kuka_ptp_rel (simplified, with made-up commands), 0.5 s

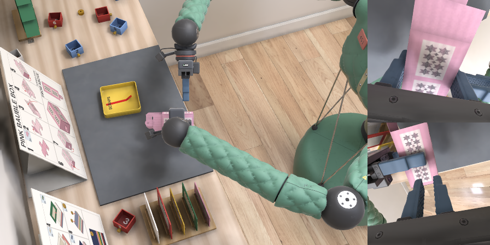R joints 76 38 -65 105 91 -64 -102, 809 -5 144, 20 68 -70, -19 -68 -71, 16. L joints 88 37 -84 85 126 -71 27, 853 48 97, -19 -68 -71, -19 -68 70, 56. Torso joints 466. Base. Camera 1113 1063 1534, -16 -57 -81, -96 29 -1

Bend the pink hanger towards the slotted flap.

R: PTP_REL {A1 2.65, A2 -6.02, A3 0.88, A4 -14.91, A5 3.19, A6 -2.77, A7 -8.72}
R: GRIP(18.7)
L: PTP_REL {A1 0.06, A2 0.05, A3 0.03, A4 0.12, A5 -0.02, A6 0.01, A7 0.09}
L: GRIP(48.5)
SET_torso({t1 -0.8})
